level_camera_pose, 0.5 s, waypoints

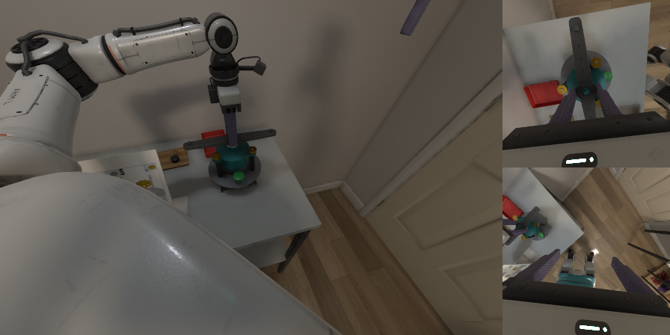R 237 29 206, 0 100 0, 82 0 -57, 128. L -63 330 429, 0 100 0, 25 0 -97, 49. Base. Head 35 48. Camera 1364, 0 74 67, 100 0 0
R559507302500600500582500443128 L484582357500600500525500403049 B500500500 E500500

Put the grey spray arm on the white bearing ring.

R559507301 L484583357501600500525500403060
